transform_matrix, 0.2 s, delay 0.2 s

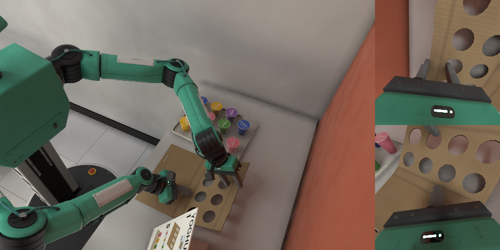R 636 202 19, 57 53 -63, 68 -73 0, 0. L 772 289 87, 52 4 -85, -84 -11 -52, 42. Base. Camera 912 -195 982, -37 53 -77, 83 56 -1
right matrix: 0.462 0.680 0.569 0.636 0.429 -0.733 0.528 0.202 0.776 0.000 -0.631 0.019; gripper: 0.000
left matrix: 0.116 -0.844 0.523 0.772 -0.993 -0.113 0.038 0.289 0.027 -0.524 -0.851 0.087; gripper: 0.042
base: 0.000 0.000 0.000

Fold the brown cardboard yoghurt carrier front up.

right matrix: 0.472 0.678 0.563 0.636 0.436 -0.735 0.520 0.201 0.766 0.000 -0.643 0.011
left matrix: 0.101 -0.687 0.720 0.745 -0.995 -0.085 0.058 0.286 0.021 -0.722 -0.692 0.115; gripper: 0.030
